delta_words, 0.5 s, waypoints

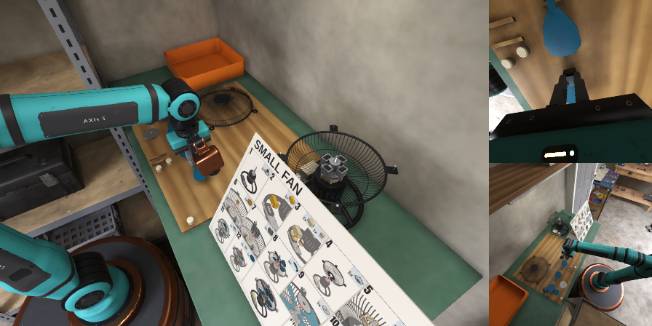R -181 596 554, -2 100 3, 86 0 52, 15. Base. Camera 637, -3 74 67, 100 5 0

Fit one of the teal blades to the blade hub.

R right 34 up 181 near 14 ccw 1 close 15 B500500500
